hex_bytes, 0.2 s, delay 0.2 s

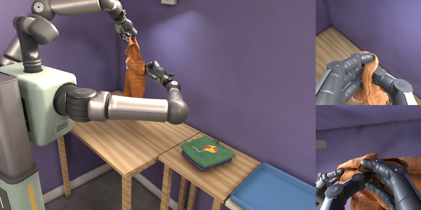R -22 393 1356, -57 -27 77, -17 96 22, 0, tips 0 -2 142, 23 -2 142, 0 13 148, -23 -2 143. L -136 255 1394, 30 71 63, 95 -23 -20, 0, tips 0 5 143, 23 -2 144, 0 -12 147, -23 -3 144. Base. Camera 788, 3 43 90, 100 -6 0

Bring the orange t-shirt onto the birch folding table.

81C7D17757CA86D7E2FFF8008008008008008008008008008008008008027DF7E48177B56ADFFF80080080080080080080080080080080E804800800800
